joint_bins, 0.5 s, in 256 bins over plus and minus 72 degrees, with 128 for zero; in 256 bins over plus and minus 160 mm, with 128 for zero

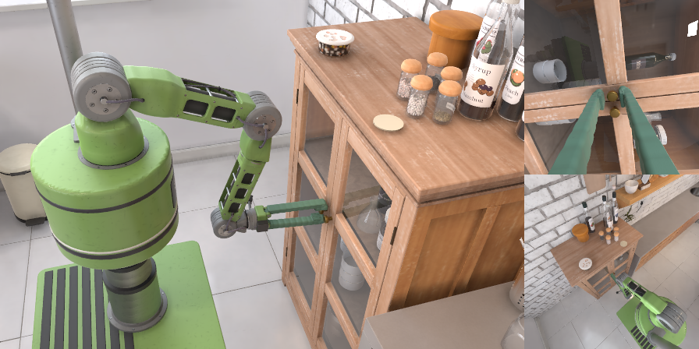R joints -4 106 96 7 -109 -87, 665 3 798, 100 -5 -5, 5 0 100, 35. Torso joints 155. Camera 135 -1078 1898, 23 75 -62, 96 -28 2

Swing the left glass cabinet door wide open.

128 128 128 128 128 128 0 128
